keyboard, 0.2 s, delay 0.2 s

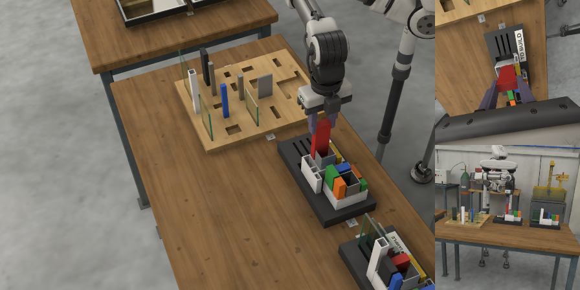R 170 897 849, 0 100 0, 94 0 34, 38. Base. Camera 1071, -6 74 67, 100 8 0

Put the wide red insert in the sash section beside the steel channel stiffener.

> f13 x10
